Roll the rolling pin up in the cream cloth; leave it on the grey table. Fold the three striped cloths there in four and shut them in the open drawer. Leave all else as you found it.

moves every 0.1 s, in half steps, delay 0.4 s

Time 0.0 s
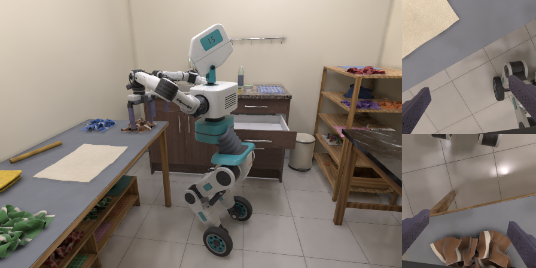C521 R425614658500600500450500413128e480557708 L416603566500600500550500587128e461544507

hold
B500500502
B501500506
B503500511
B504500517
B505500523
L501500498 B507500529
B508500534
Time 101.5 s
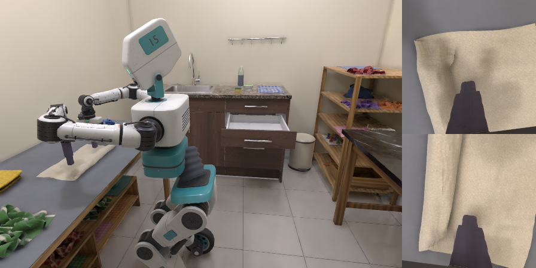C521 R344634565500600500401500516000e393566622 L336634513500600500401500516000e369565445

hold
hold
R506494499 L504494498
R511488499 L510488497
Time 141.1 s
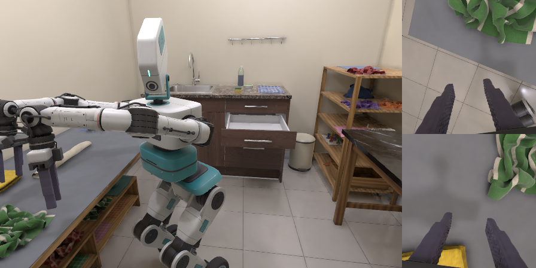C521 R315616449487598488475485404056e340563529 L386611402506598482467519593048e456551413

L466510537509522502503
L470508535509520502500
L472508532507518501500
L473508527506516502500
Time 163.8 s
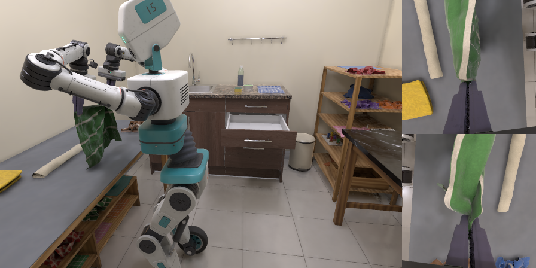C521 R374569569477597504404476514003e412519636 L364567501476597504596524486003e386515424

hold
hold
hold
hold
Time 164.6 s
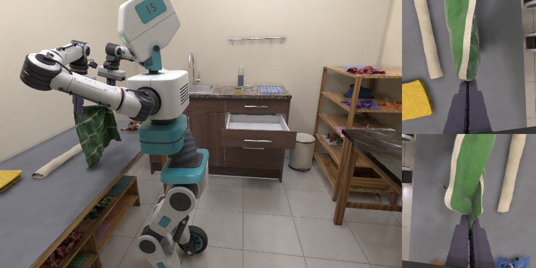C521 R374569569477597504404476514003e412519636 L364567501476597504596524486003e386515424

hold
hold
hold
hold
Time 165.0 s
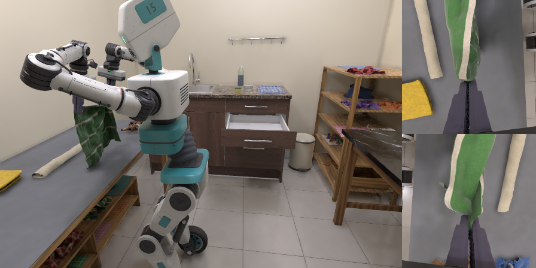C521 R374569569477597504404476514003e412519636 L364567501476597504596524486003e386515424

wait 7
R500502503 L500498497
R501504506 L498496496
R502504507 L498496493
R501504508 L499496492
R501506508e509498507 L500496490
R501506508 L499496492
R501504508 L499496492
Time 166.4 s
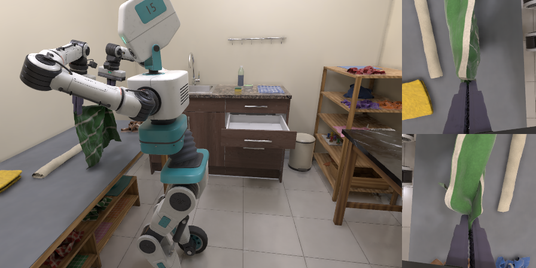C521 R374570569477597504404476514003e412519636 L364567500476597504596524486003e386515424

R501504506 L498496493
R500502503
R500500503
hold
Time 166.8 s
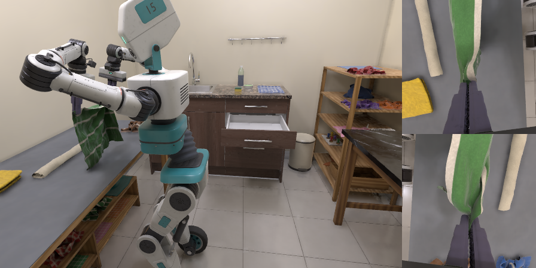C521 R375571571476597504404476514003e414519638 L364566498476597504596524486003e387516423

hold
hold
hold
hold
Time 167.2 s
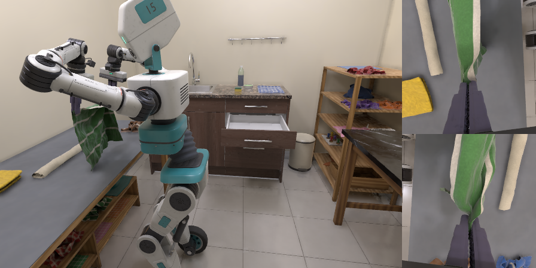C521 R375571572477597504404476514003e414520639 L364565498476597504596524486003e387516422

hold
hold
hold
hold
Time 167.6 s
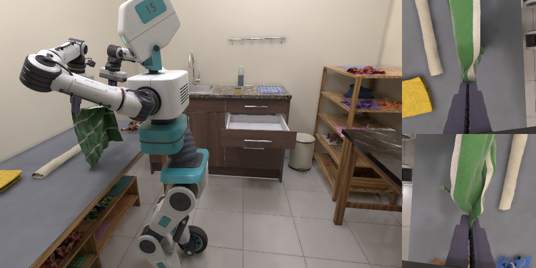C521 R375571572477597504404476514003e414520639 L364565498476597504596524486003e387516422

hold
hold
hold
hold
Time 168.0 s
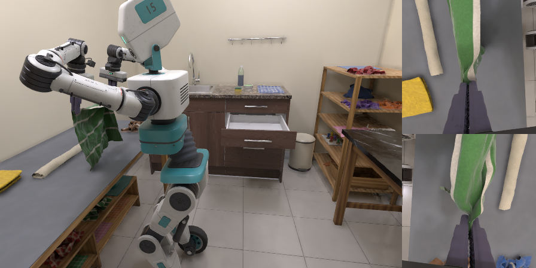C521 R375571572477597504404476514003e414520639 L364565498476597504596524486003e387516422

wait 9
R500500503 L500500497
R501500506 L499500494
R502500507 L499500492
R502500507 L499500492
R501500508 L499500492
hold
R501500506 L499500494
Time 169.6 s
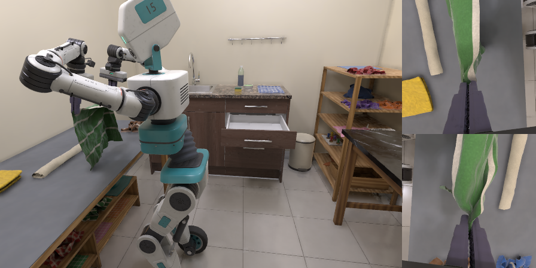C521 R375571572476597504404476514003e414520639 L364565497476597504596524486003e387516421

hold
R500500503
hold
hold
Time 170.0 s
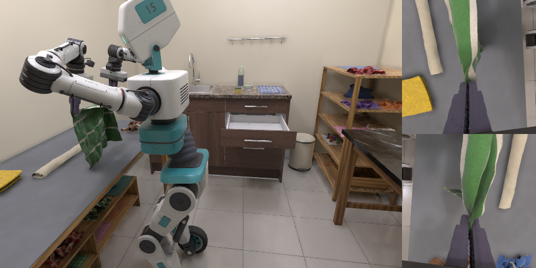C521 R375571573476597504404476514003e415520640 L363565496476597505596524486003e388517420

hold
hold
hold
hold
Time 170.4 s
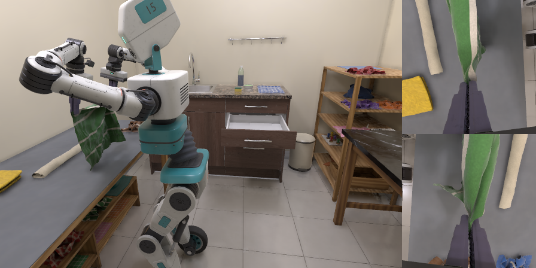C521 R375571573476597504404476514003e415521640 L363565496476597505596524486003e388517420

hold
hold
hold
hold
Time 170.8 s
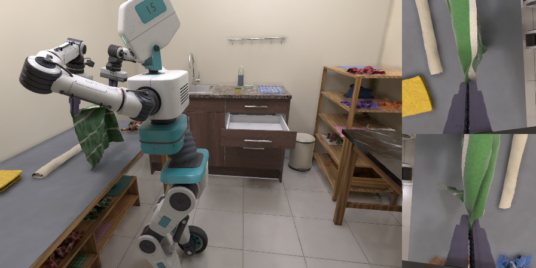C521 R375571573476597504404476514003e415521640 L363565496476597505596524486003e388517420

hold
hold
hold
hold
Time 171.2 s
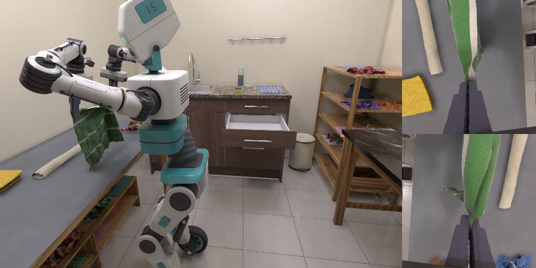C521 R375571573476597504404476514003e415521640 L363565496476597505596524486003e388517420

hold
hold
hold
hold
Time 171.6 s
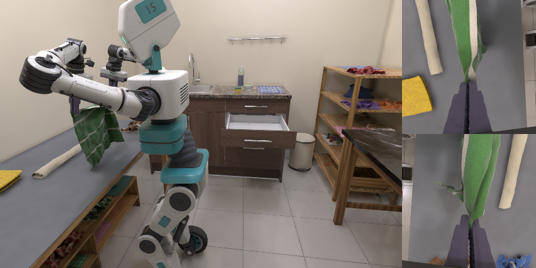C521 R375571573476597504404476514003e415521640 L363565496476597505596524486003e388517420

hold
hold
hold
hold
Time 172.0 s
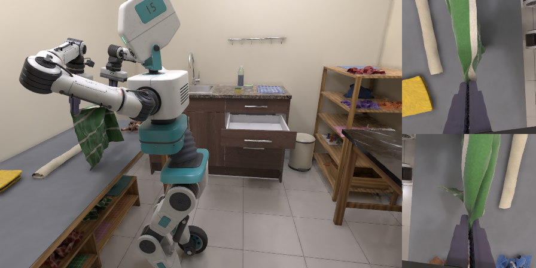C521 R375571573476597504404476514003e415521640 L363565496476597505596524486003e388517420

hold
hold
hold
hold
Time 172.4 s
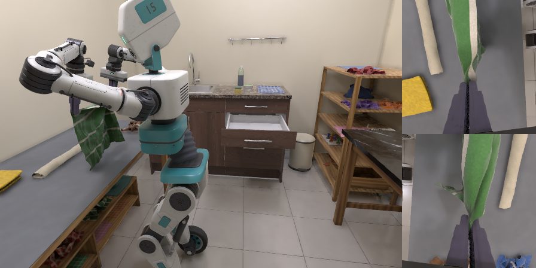C521 R375571573476597504404476514003e415521640 L363565496476597505596524486003e388517420

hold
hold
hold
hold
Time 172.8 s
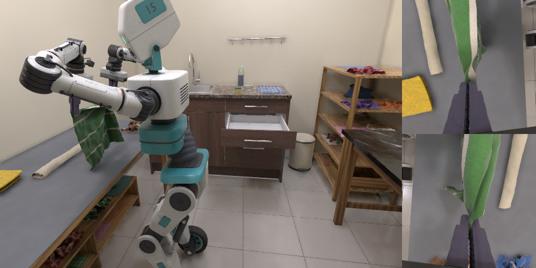C521 R375571573476597504404476514003e415521640 L363565496476597505596524486003e388517420

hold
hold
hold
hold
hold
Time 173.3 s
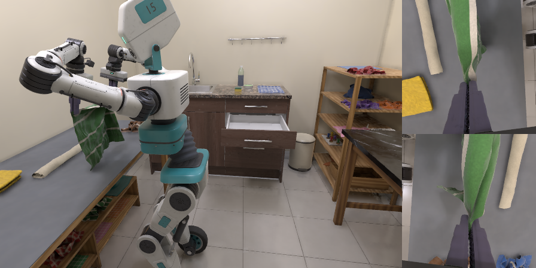C521 R375571573476597504404476514003e415521640 L363565496476597505596524486003e388517420

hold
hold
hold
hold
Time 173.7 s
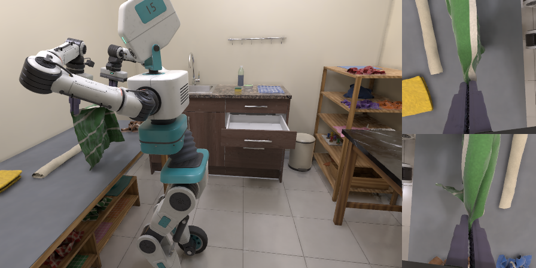C521 R375571573476597504404476514003e415521640 L363565496476597505596524486003e388517420

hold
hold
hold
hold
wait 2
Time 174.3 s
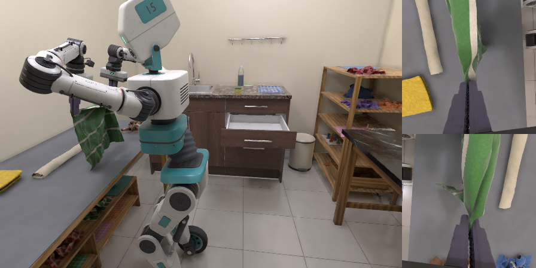C521 R375571573476597504404476514003e415521640 L363565496476597505596524486003e388517420

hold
R507506501 L505500497
R514514498501500498500 L514500496498500499500
R520520498500500497500 L519500495497500498500
R522526497499500494500 L522500495498500496500
R524528496499502494500 L525498494498500496500
R526530493499502494500 L525498494497500495500
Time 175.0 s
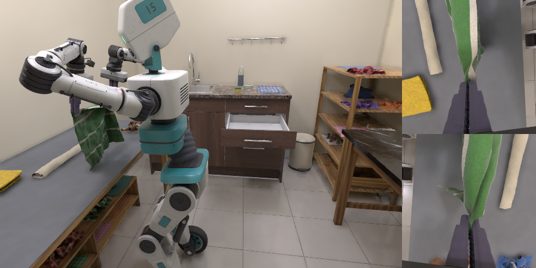C521 R376572573477597504404476514003e415521640 L364565496476597505596524486003e388517420

R526528493501500496500 L525498494497500495500e508488499
R524526496501500496500 L524500496498500496500e508492496
R521522496501500496500 L521500496498500496500
R515516497 L515498497
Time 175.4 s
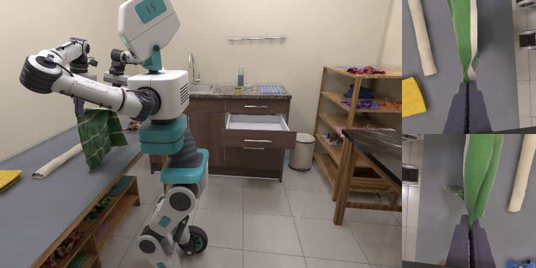C521 R380578572480598504403479515003e415522641 L369565495479598504597521486003e389517420

R508510499500500497500 L508498496
hold
L501500498
hold
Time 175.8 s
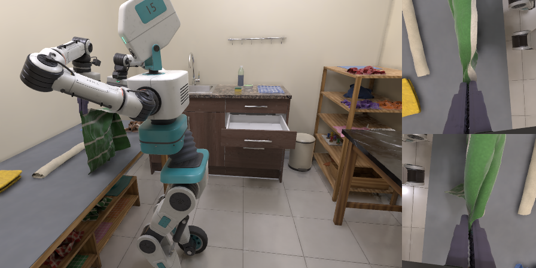C521 R385582571482598504403482514003e414524641 L374565495482598503597518485003e390515419

hold
hold
hold
hold
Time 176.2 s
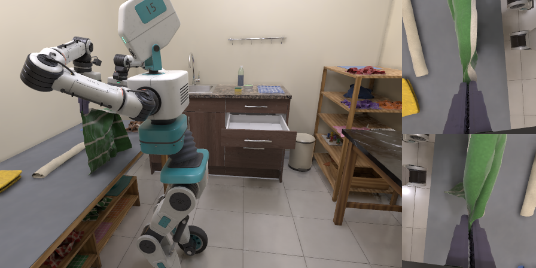C521 R386583570483598503403483514003e414524641 L375565495482598503597518485003e390515419

hold
hold
hold
hold
